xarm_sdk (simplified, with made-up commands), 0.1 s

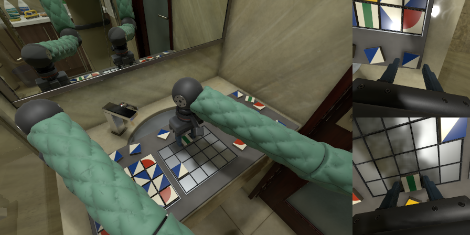R 613 16 35, 0 0 -100, -1 100 0, 54. L 696 357 57, 0 0 -100, 10 100 0, 54. Camera 316 236 510, 61 -37 -70, -54 -84 -3
right.set_servo_cartesian([612.6, 15.8, 34.5, -179.8, 0.3, -179.2])
right.set_gripper_position(418)
left.set_servo_cartesian([696.0, 357.3, 56.6, 179.9, -0.2, 174.4])
left.set_gripper_position(414)

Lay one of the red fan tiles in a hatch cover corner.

right.set_servo_cartesian([612.4, 15.9, 44.1, -179.8, 0.3, -179.2])
left.set_servo_cartesian([696.0, 357.5, 56.6, 179.9, -0.2, 174.4])
